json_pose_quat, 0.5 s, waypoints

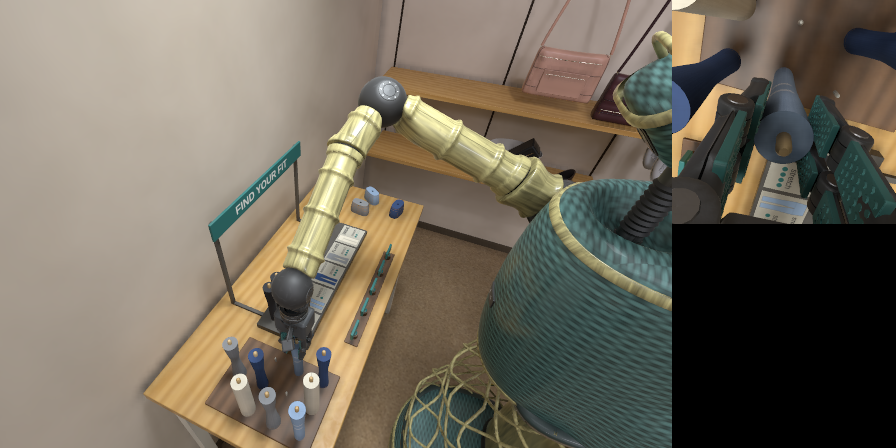R 620 184 153, 0 0 -100, 100 -8 0, 32. Camera 413 579 963, 21 -71 -67, -95 -32 4
{"arm": {"position": [0.620, 0.184, 0.153], "rotation": [0.000, -0.734, -0.679, -0.001], "gripper": 0.032}}

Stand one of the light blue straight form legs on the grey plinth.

{"arm": {"position": [0.621, 0.181, 0.197], "rotation": [-0.001, -0.734, -0.679, -0.001], "gripper": 0.015}}
